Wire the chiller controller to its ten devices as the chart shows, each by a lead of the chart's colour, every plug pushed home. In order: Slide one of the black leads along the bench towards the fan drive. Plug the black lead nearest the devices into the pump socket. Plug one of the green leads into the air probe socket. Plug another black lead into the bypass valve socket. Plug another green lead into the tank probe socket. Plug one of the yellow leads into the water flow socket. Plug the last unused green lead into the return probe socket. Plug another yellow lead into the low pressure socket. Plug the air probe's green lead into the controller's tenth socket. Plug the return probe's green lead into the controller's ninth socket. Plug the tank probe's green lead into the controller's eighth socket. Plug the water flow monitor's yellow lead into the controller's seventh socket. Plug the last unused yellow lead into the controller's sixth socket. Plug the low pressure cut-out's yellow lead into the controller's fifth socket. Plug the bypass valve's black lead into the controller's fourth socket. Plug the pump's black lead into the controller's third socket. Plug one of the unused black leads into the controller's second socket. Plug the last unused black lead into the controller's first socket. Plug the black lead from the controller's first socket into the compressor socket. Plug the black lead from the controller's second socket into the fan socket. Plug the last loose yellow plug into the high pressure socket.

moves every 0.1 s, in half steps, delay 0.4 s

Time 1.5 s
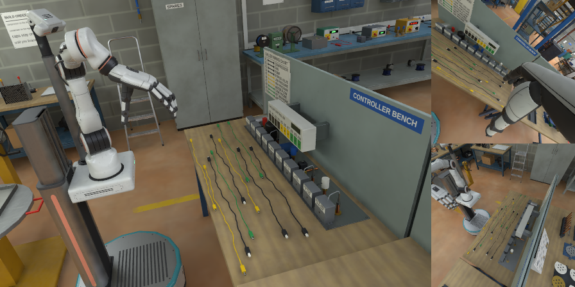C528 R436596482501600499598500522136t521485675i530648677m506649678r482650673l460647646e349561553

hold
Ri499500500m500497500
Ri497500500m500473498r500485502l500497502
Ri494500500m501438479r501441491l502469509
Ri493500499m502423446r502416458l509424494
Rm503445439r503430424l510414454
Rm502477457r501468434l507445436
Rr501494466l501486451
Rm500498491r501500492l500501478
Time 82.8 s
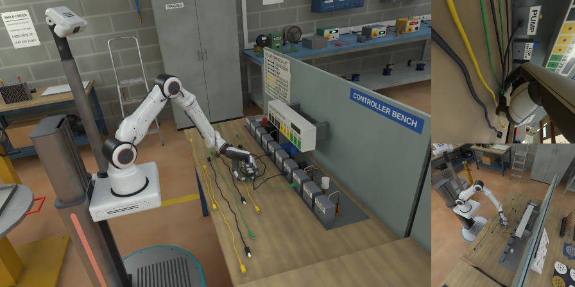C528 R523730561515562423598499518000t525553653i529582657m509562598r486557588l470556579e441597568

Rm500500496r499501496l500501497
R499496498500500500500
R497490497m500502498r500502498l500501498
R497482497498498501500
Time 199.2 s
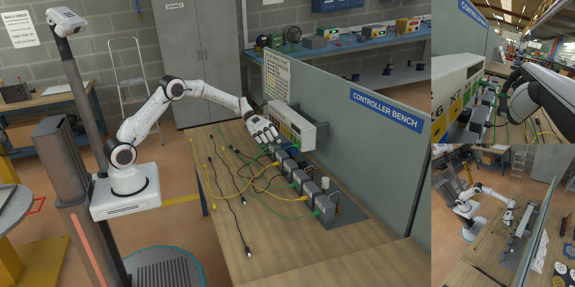C528 R563685562547583470507463407000t523553654i527582657m509564589r486561579l469560572e447599561

R499498498t504513494i501485492m500501499r500501498l500500499
Rt503509496i500490494
R504498499
R511496501502498499500i502490495r499500500
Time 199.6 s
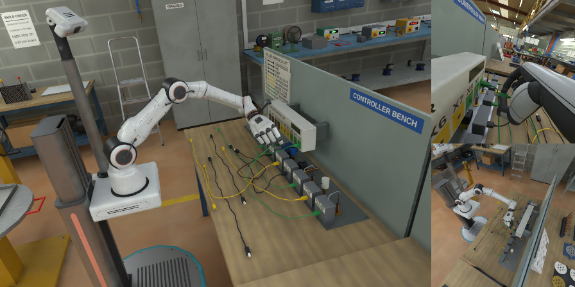C528 R564685561546584470505464407000t523553654i527582657m509564589r486561579l469560572e448601561

R521496506502496499500m500500501l501500501
R531496508502496496500
R535496509502496496500
R531496508t503512495i502488494
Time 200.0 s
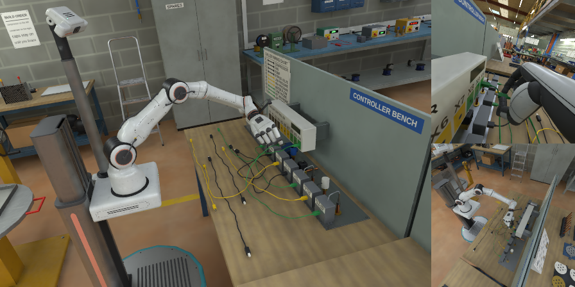C528 R566685562546584471505464407000t523552654i526582657m509565588r486562578l468560571e449602561

R522496504500498497500t503514494i502486493m500499500
R518498503t503516492i502484491
R511498501t503518491i503482490
R504498499t503514494i503486493
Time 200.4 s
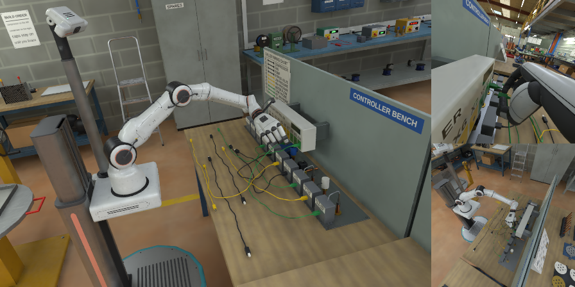C528 R573684564548583472507465407000t524552654i526582657m509565589r485562579l468560572e452607562

Rt502510495i501489494m500501499
Rt502509496i499490495
R497498497m501500500
Rm500499501
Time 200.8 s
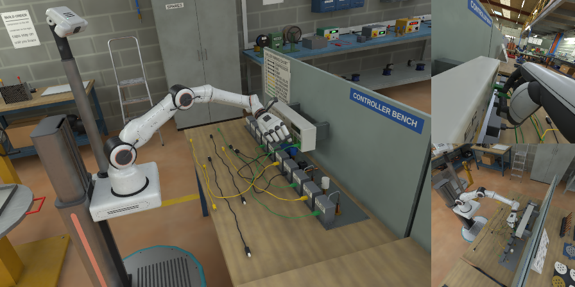C528 R576684565549583472507465407000t523553654i529581657m509564589r485562579l468560572e454610562

R500498497501498502500
R502498499500494503500
R503498497500494503500
R503498497
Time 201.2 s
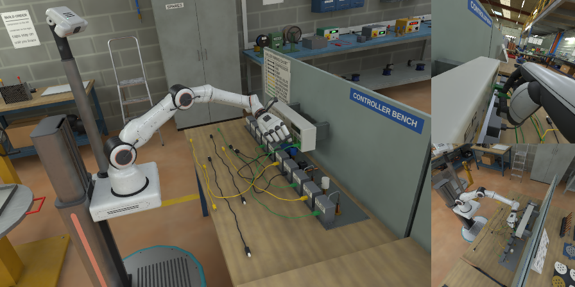C528 R576684565549583473507465407000t523552654i527581657m509564588r485562579l468560572e453609562

R503496497500496500500
R503498500
R503498500500500500500
R504498499
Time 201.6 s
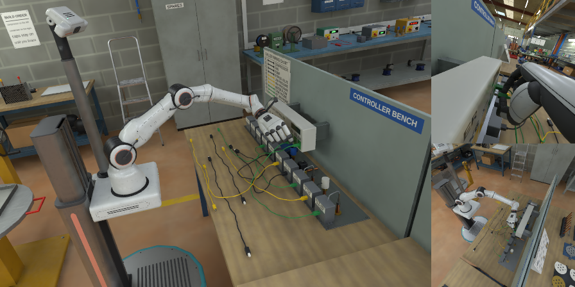C528 R577684565548584474511465407000t523552654i527581657m509564589r485562579l468560572e453609562

R504498499500502500500
R504498499502504499500
R503498500t502512495i501488494
Rt503514494i502486493
